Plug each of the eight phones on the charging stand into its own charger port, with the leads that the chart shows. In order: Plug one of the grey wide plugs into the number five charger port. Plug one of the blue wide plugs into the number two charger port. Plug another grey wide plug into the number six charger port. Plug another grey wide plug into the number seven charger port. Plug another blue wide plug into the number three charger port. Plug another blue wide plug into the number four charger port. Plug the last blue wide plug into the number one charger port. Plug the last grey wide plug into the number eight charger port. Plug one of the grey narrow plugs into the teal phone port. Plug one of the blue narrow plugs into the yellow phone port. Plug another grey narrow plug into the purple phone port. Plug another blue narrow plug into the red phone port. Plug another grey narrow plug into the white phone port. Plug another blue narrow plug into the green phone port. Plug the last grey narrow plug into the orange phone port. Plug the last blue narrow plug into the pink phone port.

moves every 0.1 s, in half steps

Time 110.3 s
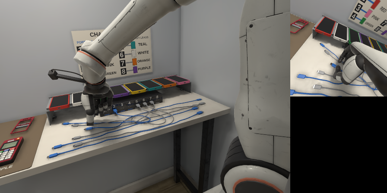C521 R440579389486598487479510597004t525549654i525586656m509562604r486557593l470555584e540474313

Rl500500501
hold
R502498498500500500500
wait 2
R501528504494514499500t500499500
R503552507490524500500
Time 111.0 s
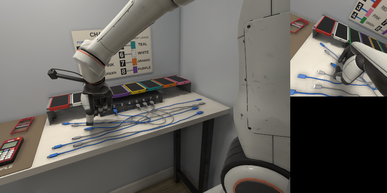C521 R440580389487598486480511597005t525548654i525586657m509562605r486557594l470555585e538474314

R500550502492518500500
R498528498
R501516496i500501500
Rt500505500i500497501
hold
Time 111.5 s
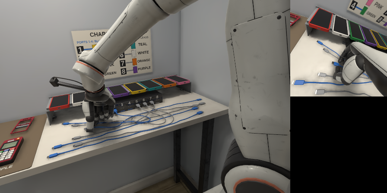C521 R439588390485598484491514599005t525547654i526585655m509562605r486557594l470555585e535475316

hold
Rt500502499i500499500r500500499l500500499
Rt501509495i501492496m500500496r500500496l500501497
Rt502516492i503485493m500499495l501501496
R502508492t502517491i503484492m500500495r500500496l501501496
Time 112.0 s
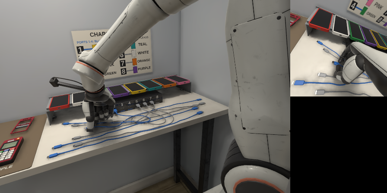C521 R439588390485598485491514599000t525553653i526583654m509562602r486557591l470556582e535475316

R502502492t502514494i503487494m500500495r500500496l501501496
R503496495t501511496i502488495m500500496r500500496
R503490497t501510496i502486493m500500496r500501496l500501497
R500480498t501511496i502484492m500500496r500501496l500501497
R500470498t501510497i503486493m500500496r499501496l500501497
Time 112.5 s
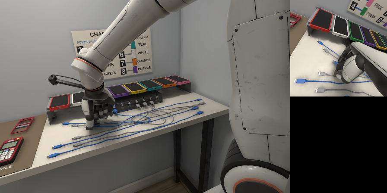C521 R439585389485598483490515598000t526556652i525583657m509562595r486558584l470558576e536475316

R502472498t500505499i502490495m500500496r499501496l500501497
Rt500504499i502492495m500501496l500501497
Rr500502498
Rm500502498
R502498500
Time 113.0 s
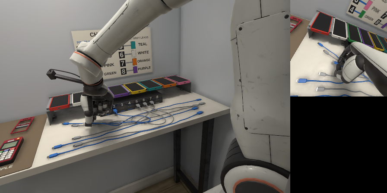C521 R439582389485597483490516598000t526556652i526583657m509563589r486560580l469559573e537474315

R502500498508500500500r499502499
R503504495522502503500
R505506489534502505500t500505498i501491495
R503508486538500506500
R501512486534500505500t500507497i502489494
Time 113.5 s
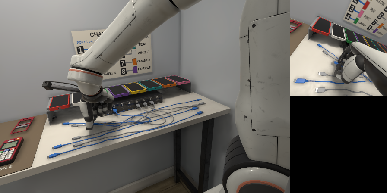C521 R440583388483598504491494599000t526556652i525583657m509564589r485561580l469559572e540474311

R500520490528500504500t501509496i503487493
R499516494520500504500t500504498i501493496
R501508496t500499500i499500500
Ri500501500
Rt500498500i500502500
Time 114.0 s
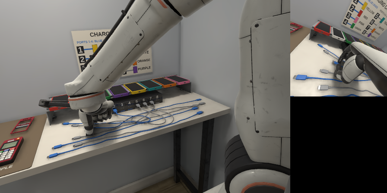C521 R439586388480596518491480597000t526555652i525583658m509564589r485561580l469559572e539474311

Rt500497500i500503500
Rt500497500i499503500
Rt499494501i499504499m500499506r500497504l501498503
Rt499494501m500499508r501496505l501496505
Rt499495502i500501500m500499508r500498508l501498507
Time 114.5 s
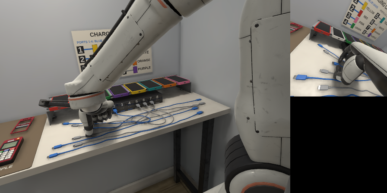C521 R439586388480596518491480598006t525549653i525589657m509563594r486558583l469557575e539474311

Rt500497501m499500508r500499505l500499505
R504492501493498503500t500498501i500499500m499499508r500500503l500500503
R507480506482496506500m500499505r500500503l501500502
R512472509475492509500m500500503r500500503l501500502
R520474511473492510500r500500503l501500502
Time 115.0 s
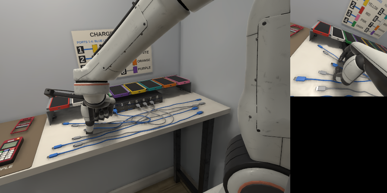C521 R440583388476597507488490599008t524545655i525589657m509561604r486557590l470556582e543473310

R524480510475492509500t500501500i500499499r500500503l500500503
R523484509480492508500t501505499i501495498m500500499r500500501l500500501
R517488508486494507500t500500499i500499500m500500501r500500502l500500502
R509492504t500504498i500496498m500500499r500500499l501500499
Rt500499501i500500501m500500502r500500501l501500501
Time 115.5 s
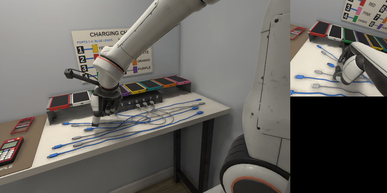C521 R444580389470595490483505598005t525548653i525586656m509561604r486557593l470556584e548473307

Rt500501500i500498499m500501501l501500500
R502500500t500504499i501494498m500501497r500500497l500501497
R500510498t500499501i500500501m500501501r500500501l500500501
R495536493502502500500i500502501m500500502r500500501l500500501
R492550490
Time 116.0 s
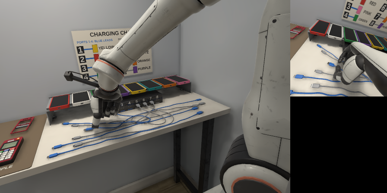C521 R444583388470595491484504599004t525549654i526585656m509562605r486557593l470556584e547473308

R493542494502502500500t500499500
R497524497
R498512498
Rt500504501i500497501
hold
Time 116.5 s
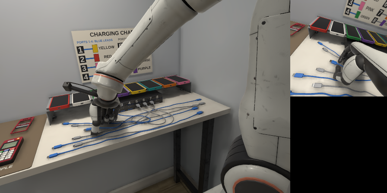C521 R442588388470595492485503599004t525548653i526585655m509562605r486557593l470556584e544473310

hold
Rt499502501i500497501
hold
Rt499502501i500497501
Rt499502501i500497501
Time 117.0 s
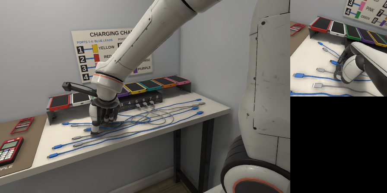C521 R442588388470595492484503599000t525554654i526580656m509562605r486557593l470556584e544473310

Rt499502501i500497501
Rt499502501i500497501
Rt499503501i500496501
Ri500501501
Rt500501500i500499500
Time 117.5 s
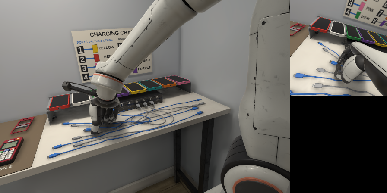C521 R442588388470595492484503599000t525556654i526578656m509562605r486557593l470556584e544473310

Rt501508496i502491496m500500497r500500497l500500498
Rt502514493i503485492m500499495r500500496l501500496
R504508499t502517491i503483490r500500496l501501496
R502502498m500500495r500500496l501501496
R502494500m500500495r500500496l501501497
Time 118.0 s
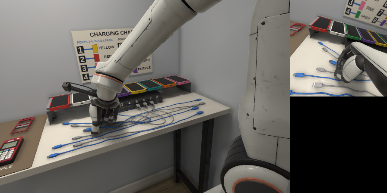C521 R442588387470595492485503599000t525558653i528575655m509561600r486557588l470557580e544473310

R504484501m500500496r500501496l501501497
R504476501t502513494i502488493m500500496r500501496l500501497
R502470500t501508496i501491496m500500496r500501496l500501497
R502472500t501505498i501495498m500500496r499501496l500501497
Rt501502499i500497499m500501497l500501498
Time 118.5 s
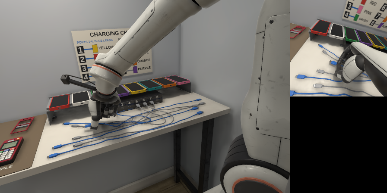C521 R442582388470595492485503599000t524557654i527575656m509561593r486558582l470558574e547473308

R502496498t501502499m500502500r499501500l500500501
Rm500501503r500501503l501499503
Rm500500505r500500504
R502498498500506500500l501499502
R505494497502520500500r500500502l500499502
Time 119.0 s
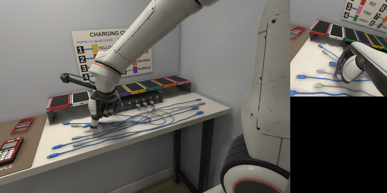C521 R443582387470595492486504599000t524556654i526575656m509562596r486559585l470558577e547473308

R507490497504532501500m500500502r500500501
R507490495506536501500r500500501
R507490495506536501500r500500501l501500501
R507490497504536499500m500500502
R507490497502538498500r500499502
